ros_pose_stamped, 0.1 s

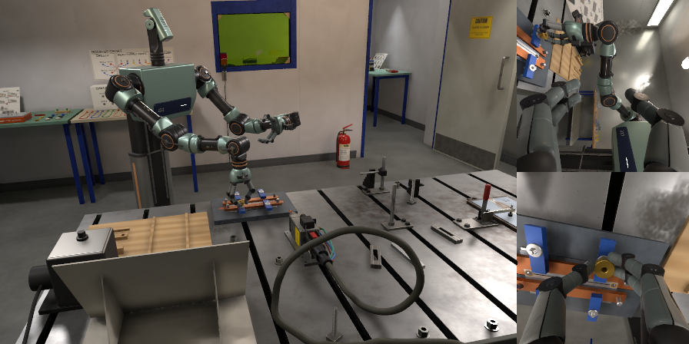R 638 -123 71, 1 -1 -100, -47 -88 0, 18, tips 0 -18 145, 12 15 146, -12 20 146. L 546 144 295, -6 -100 -4, -7 -3 100, 64, tips 0 41 146, 12 -40 147, -12 -40 147. Base. Camera 1572 -1181 707, -59 74 -34, 79 61 -4
right_pose: {position: {x: 0.6381, y: -0.1227, z: 0.0714}, orientation: {x: 0.970, y: -0.243, z: 0.004, w: 0.002}}
right_gripper: {position: 0.0184}
right_thumb: {thumb_x: 0.0000, thumb_y: -0.0180, thumb_z: 0.1447}
right_index: {index_x: 0.0115, index_y: 0.0146, index_z: 0.1456}
right_middle: {middle_x: -0.0115, middle_y: 0.0204, middle_z: 0.1457}
left_pose: {position: {x: 0.5462, y: 0.1442, z: 0.2949}, orientation: {x: 0.719, y: -0.048, z: 0.002, w: 0.693}}
left_gripper: {position: 0.0641}
left_thumb: {thumb_x: 0.0000, thumb_y: 0.0412, thumb_z: 0.1457}
left_index: {index_x: 0.0115, index_y: -0.0399, index_z: 0.1466}
left_middle: {middle_x: -0.0115, middle_y: -0.0399, middle_z: 0.1466}
base: {forward: 0.0000, left: 0.0000, turn_left: 0.000}

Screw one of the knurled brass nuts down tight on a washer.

right_pose: {position: {x: 0.6364, y: -0.1225, z: 0.0712}, orientation: {x: 0.879, y: -0.477, z: -0.001, w: 0.001}}
right_gripper: {position: 0.0035}
right_thumb: {thumb_x: 0.0000, thumb_y: 0.0035, thumb_z: 0.1347}
right_index: {index_x: 0.0115, index_y: 0.0003, index_z: 0.1398}
right_middle: {middle_x: -0.0115, middle_y: 0.0005, middle_z: 0.1379}
left_pose: {position: {x: 0.5461, y: 0.1445, z: 0.2949}, orientation: {x: 0.719, y: -0.047, z: 0.002, w: 0.693}}
left_gripper: {position: 0.0639}
left_thumb: {thumb_x: 0.0000, thumb_y: 0.0407, thumb_z: 0.1453}
left_index: {index_x: 0.0115, index_y: -0.0397, index_z: 0.1468}
left_middle: {middle_x: -0.0115, middle_y: -0.0397, middle_z: 0.1468}
base: {forward: 0.0001, left: 0.0001, turn_left: 0.000}
